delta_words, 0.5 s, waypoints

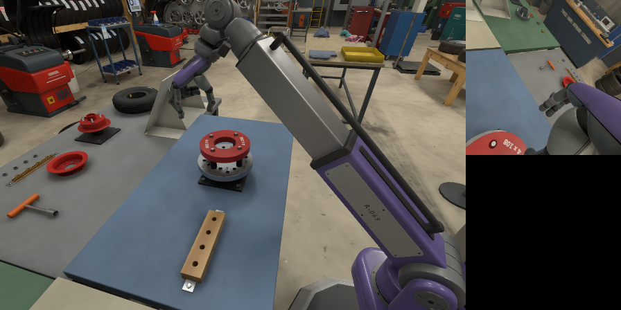R -102 258 560, 13 99 1, -98 13 -13, 60, tips 15 10 122, 23 85 123, 6 85 123, -8 31 78, -18 32 70. Camera 492, -1 59 81, 100 1 0

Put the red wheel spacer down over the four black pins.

done
